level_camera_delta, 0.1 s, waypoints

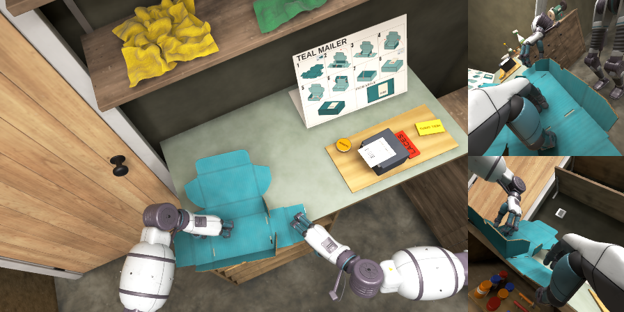R 59 1167 257, -37 81 46, -51 -59 63, 56, tips 21 20 153, 30 96 155, 6 96 154. L -245 1177 260, 0 100 1, -100 0 -9, 57, tips 21 -20 153, 30 -97 155, 6 -98 154. Base. Camera 1200, -13 90 42, 99 15 0

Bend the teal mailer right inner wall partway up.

R474439502501497500498t500501500i500500500m500500500 L499516498500499498509t504505501i499493500m500500500 B500500500
